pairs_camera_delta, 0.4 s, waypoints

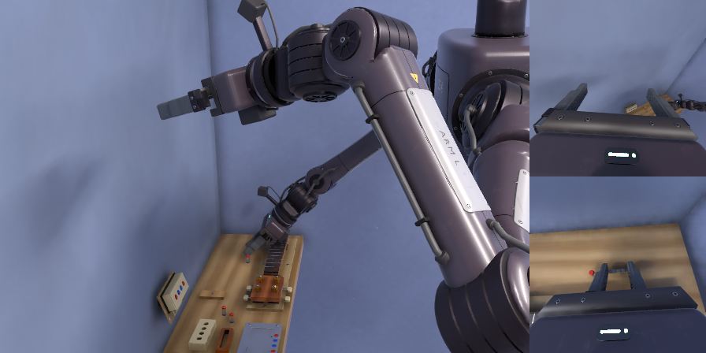R -41 196 1710, -68 67 30, 10 -32 94, 35. L -86 -103 842, -70 10 70, 65 -30 69, 110. Base. Camera 1592, -3 -95 -31

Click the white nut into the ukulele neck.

R: position x=+4 y=-29 z=-26 rotation rx=+0.9 ry=-6.9 rz=-3.4 grip=-35 | L: position x=+0 y=+0 z=+0 rotation rx=+0.0 ry=+0.0 rz=+0.1 | base forward=+0 left=+0 turn_left=+0.0
